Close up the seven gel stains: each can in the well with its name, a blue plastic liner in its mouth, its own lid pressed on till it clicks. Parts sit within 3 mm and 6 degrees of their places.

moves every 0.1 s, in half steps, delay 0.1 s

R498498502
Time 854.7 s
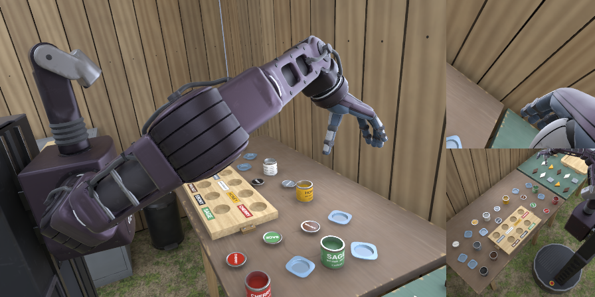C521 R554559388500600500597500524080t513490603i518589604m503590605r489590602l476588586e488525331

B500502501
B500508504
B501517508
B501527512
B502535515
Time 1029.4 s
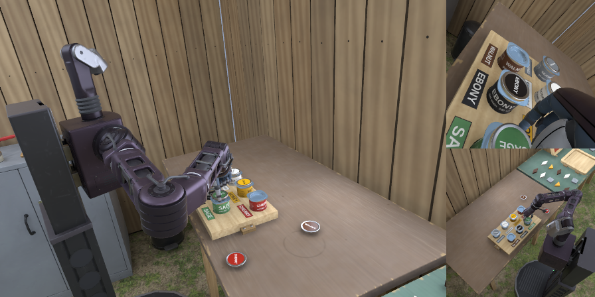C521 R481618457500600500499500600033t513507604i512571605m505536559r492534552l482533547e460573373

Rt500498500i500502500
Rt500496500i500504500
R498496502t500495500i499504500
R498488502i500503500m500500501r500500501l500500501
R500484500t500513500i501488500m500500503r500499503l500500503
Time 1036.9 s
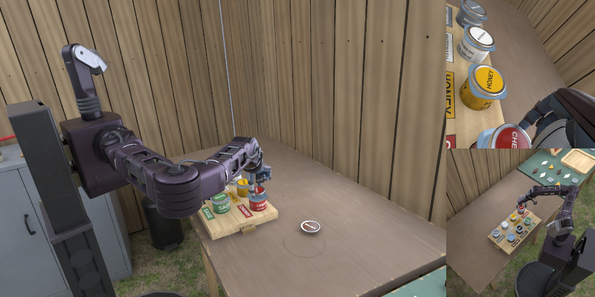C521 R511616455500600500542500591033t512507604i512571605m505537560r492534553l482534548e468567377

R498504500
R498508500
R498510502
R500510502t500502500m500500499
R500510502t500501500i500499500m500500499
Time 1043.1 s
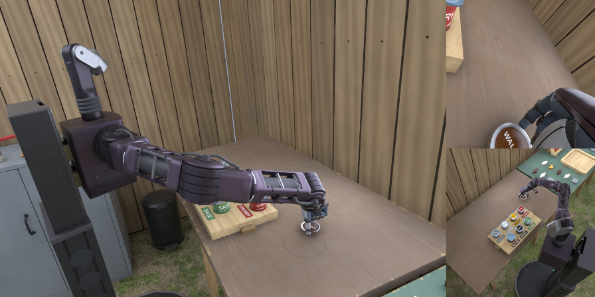C521 R545635428500600500542500591036t512506604i513573605m505537563r492534556l482533550e478568387

Rt500504500i500494500
Rt500505500
Ri500494500
Rt500503500i500497500m500500499r500500499
R498490502m500500498r500500498l500500499
R497478504l500500498
R487456514500498500500m500500498r500500498
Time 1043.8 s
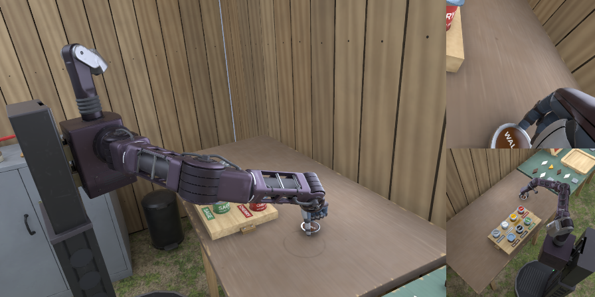C521 R545634428500600500542500591033t512507604i512570605m505537561r492534555l482533550e478568386

R470434526500494500500
R455420542500490500500
R440420553500488500500
R430434563500486500500
R421450574500482500500
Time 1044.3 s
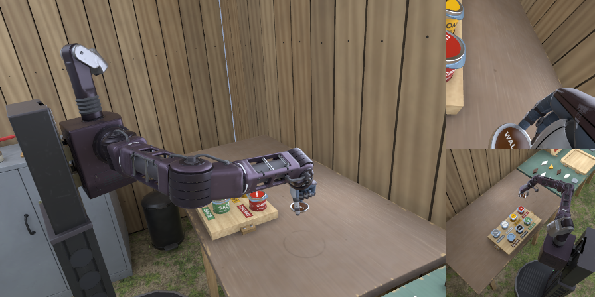C521 R535617437500600500535500594033t512507604i512570605m505537560r492534553l482533548e472566381

R416470579500482502500
R414486580500482502500
R412498580502480502500
R412500580502480500500
R412500582502480500500
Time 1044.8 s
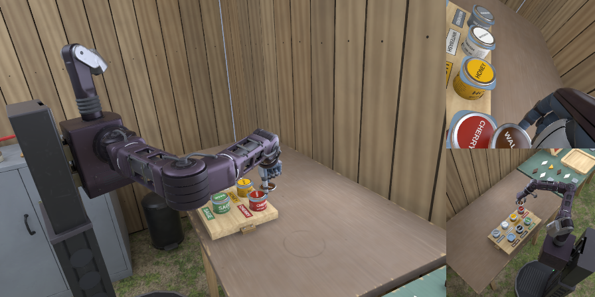C521 R514612456500600500520500598033t512507604i512570605m505537560r492534553l482533548e472565381

R411500584500480500500
R412500582500482502500
R412500580500482502500
R412500582502480500500
R412500582502480500500
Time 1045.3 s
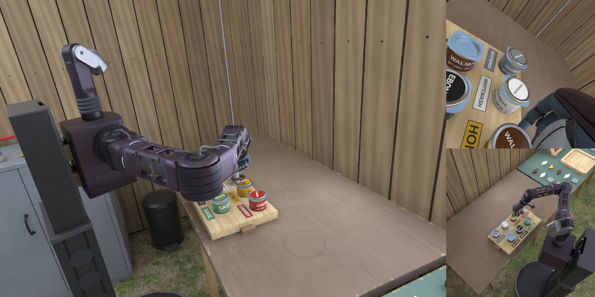C521 R493612476500600499504501600033t512507604i512570605m505537560r492534553l482533548e481565390

R412500582500482500500
R412498582500482502500
R414500578500482500500
R422504570502482500500
R435510558502486500500
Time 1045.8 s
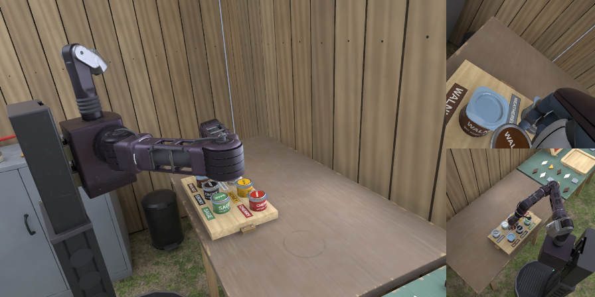C521 R471612496500600499488501599033t512507604i512570605m505537560r492534553l482533548e493566412

R457518538500492502500
R475518521500496500500
hold
hold
hold
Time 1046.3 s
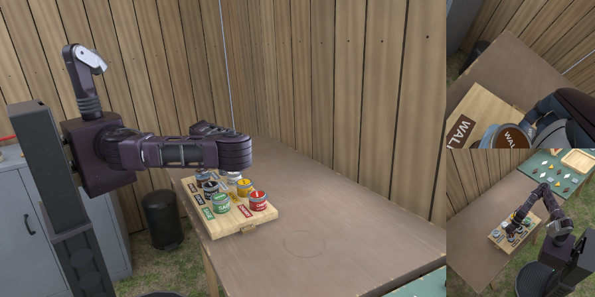C521 R464615503500600500482500598033t512507604i512570605m505537560r492534553l482533548e496568420

hold
R500504500
R500510500
R500512500
R498512502t500502500i500498500m500500499
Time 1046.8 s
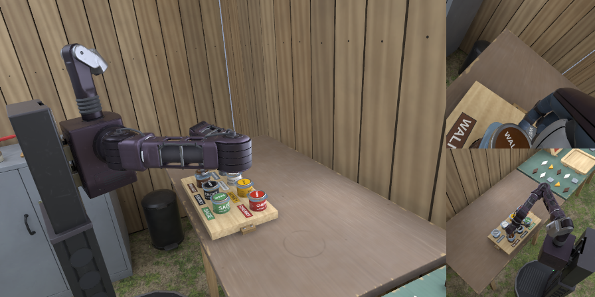C521 R464617503500600500482500598033t512507604i512570605m505537560r492534553l482533548e496569419

R498510502t500501500i500499500
R498506502t500499500i500501500m500500501
Rt500497500i500503500m500500501
Rt500495500i500505500
R498492500
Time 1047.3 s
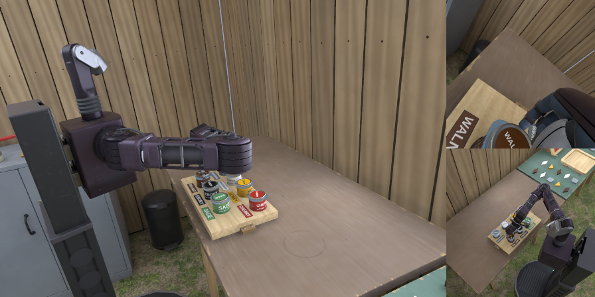C521 R464618503500600500482500598038t512505604i512573605m505537560r492534553l482533548e496569420

R498484500t500507500i500493500m500500502r500500502l500500502
R498484500t500512500i500487500
hold
Rt501501500i501498500
Rt501501500i501498500m500500499r500500499l500500499
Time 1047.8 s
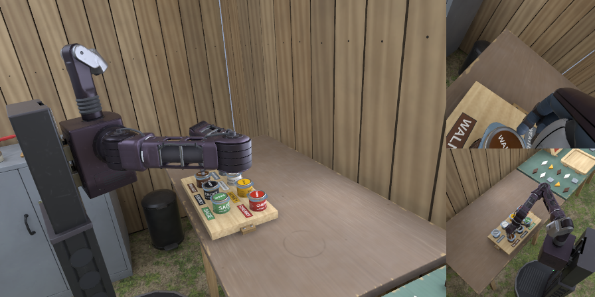C521 R464616503500600500482500598025t512512605i513564605m505537562r492534555l482533550e496568419

Rt500502500i500498500m500500501r499500500l501500500
hold
Rt500501500m500500501r500500501l500500501
Rt500503500i500497500m500500499r500500499l500500499
Rt500501500i500499500m500500499r501500500l500501500
Rt500503500i500497500m500500499r500500499l500500499
R498504502t500501500i500501500m500500501r500500501l500500501
R498508502m500500501
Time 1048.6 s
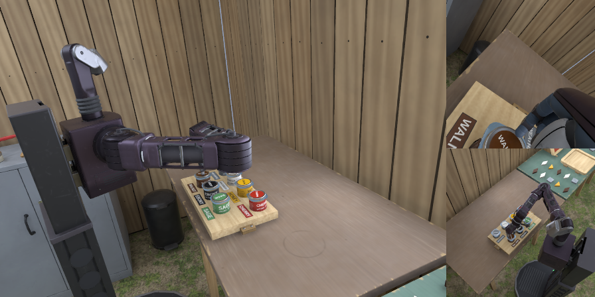C521 R464616503500600500482500598019t513516605i513560605m505536562r492534555l482533549e496568419

R500512502
R500514502
R500518500
R500522500
R500524500t500501500
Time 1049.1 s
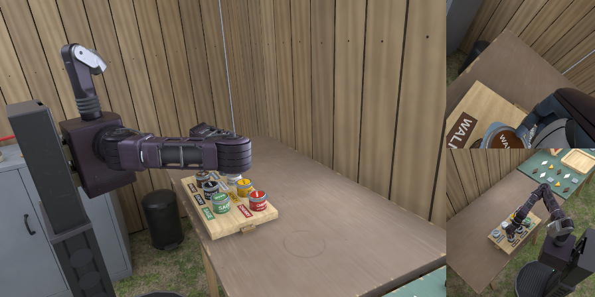C521 R464617503500600501482499598019t512516604i513561605m505536562r492533556l482533550e496569419

Ri499502501
Ri500502501
hold
Rt501502501
R500516500i500503501
R500504498
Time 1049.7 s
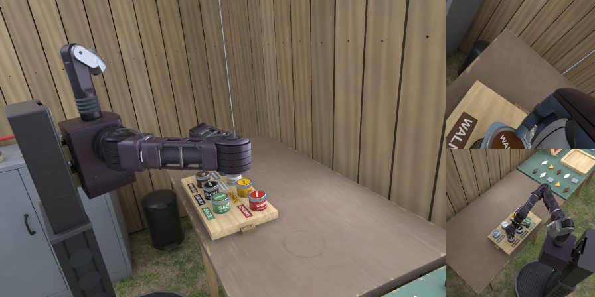C521 R464617503500600500482500598019t512517605i512561605m505536562r492533556l482533550e496569419

R495480493t501488500i500516500
R486450481t502472499i501531497
R477422471t501471497i501528496
R477410471t500482497i501514497
R484408480i500501500
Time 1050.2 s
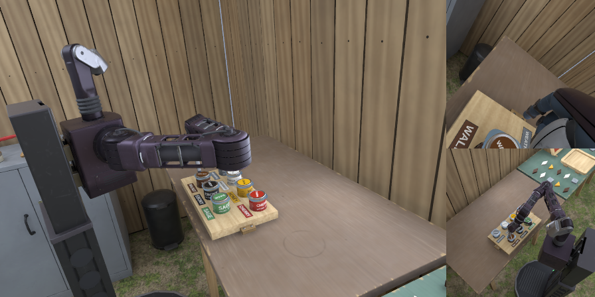C521 R461604498500600500482500598061t514490603i513591603m505536563r492533556l482533550e495563415

R489412492t499500500e494446491
R496428499
R498446502
R498470500
R498486500
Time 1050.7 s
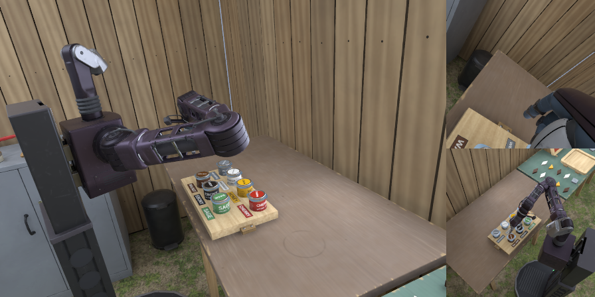C521 R460588496500600500482500598060t513490603i513589604m505536563r492533556l482533550e494553414

hold
hold
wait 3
R500502502
hold
hold
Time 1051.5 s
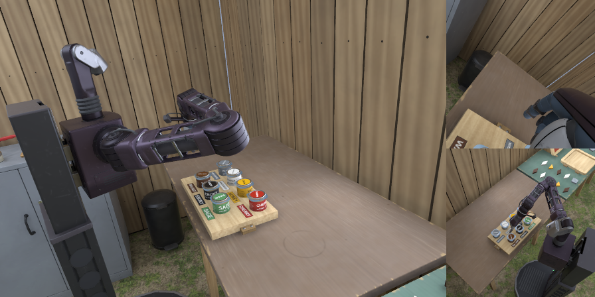C521 R460588496500600500482500598060t513490603i513589604m505536563r492533556l482533550e493553414

hold
hold
hold
hold
hold
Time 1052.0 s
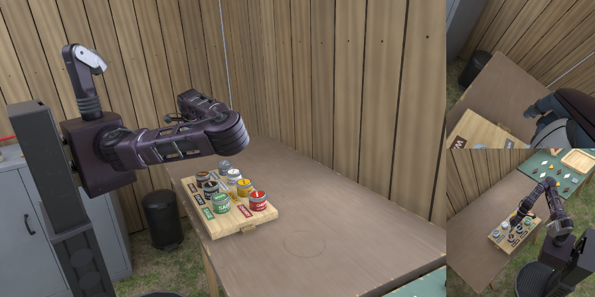C521 R460588496500600500482500598060t513490603i513589604m505536563r492533556l482533550e493553414

hold
hold
hold
hold
hold
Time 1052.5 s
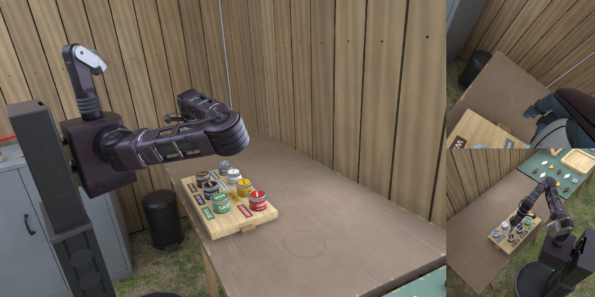C521 R460588496500600500482500598060t513490603i513589604m505536563r492533556l482533550e493553414

done
